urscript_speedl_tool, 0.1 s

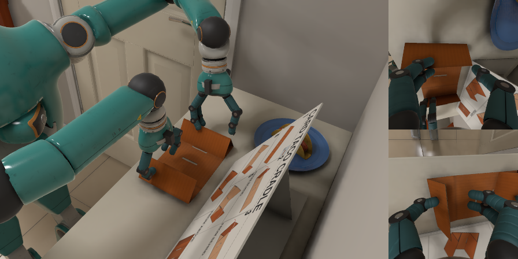R -47 641 581, 9 98 16, 50 -18 84, 50, tips 0 -34 133, 12 33 133, -12 33 133. L 85 618 689, 9 95 -29, 86 -22 -46, 72, tips 0 45 146, 12 -44 147, -12 -44 147. Base. Camera 686, 3 68 74, 100 -5 0

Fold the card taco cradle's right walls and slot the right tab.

speedl(in_tool([0.001, -0.058, -0.002, -0.11, 0.00, 0.00]), a=5) # right
rq_move(128) # right
set_thumb([0.000, -0.033, 0.035]) # right
set_index([0.000, 0.007, 0.011]) # right
set_middle([0.000, 0.007, 0.011]) # right
speedl(in_tool([0.000, 0.000, 0.000, 0.00, 0.00, 0.00]), a=5) # left
rq_move(104) # left
set_thumb([0.000, 0.000, 0.000]) # left
set_index([0.000, 0.000, 0.000]) # left
set_middle([0.000, 0.009, -0.006]) # left
set_base([0.000, 0.000, 0.00])
